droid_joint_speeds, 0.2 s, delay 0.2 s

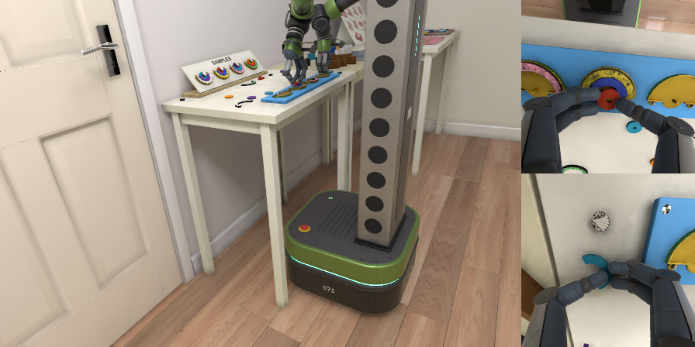R joints -14 -29 93 -42 -74 -68, 228 -258 805, 0 0 -100, -12 99 0, 1, tips 0 -9 130, 12 9 132, -12 9 132. L joints -62 -14 88 -19 -109 -29, 204 61 829, 0 0 -100, 1 100 0, 19, tips 0 18 129, 12 -18 131, -12 -18 131. Torso joints 817. Base. Camera -400 1168 1087, 53 -73 -44, -83 -55 -9

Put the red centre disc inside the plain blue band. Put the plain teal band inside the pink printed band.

[0.00, 0.00, 0.00, 0.00, 0.00, 0.00, 1.00, 0.000, 0.000, 0.000, 0.000, 0.000, 0.000, 0.000, 0.000, 0.000, 0.00, 0.01, -0.05, 0.01, 0.04, 0.01, 0.97, 0.000, 0.000, 0.000, 0.000, 0.000, 0.000, 0.000, 0.000, 0.000, 0.000, 0.000, 0.000, 0.00]
